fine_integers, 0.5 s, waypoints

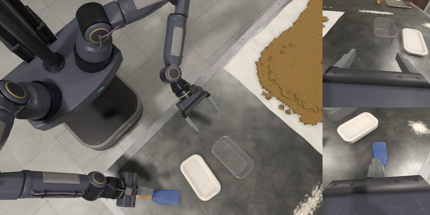R 613 -80 68, 62 43 -65, 65 -75 11, 0. L 579 266 63, 92 -4 -39, -4 -100 0, 104. Camera 593 14 1045, -17 16 -97, 71 70 -1
61344,-7969,6769,-25030,-10015,-12028,0,57930,26580,6312,26028,-557,17233,10442

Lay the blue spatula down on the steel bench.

55750,-10041,11713,-25996,-7610,-11149,5953,57920,26633,6300,26022,-557,17231,10442
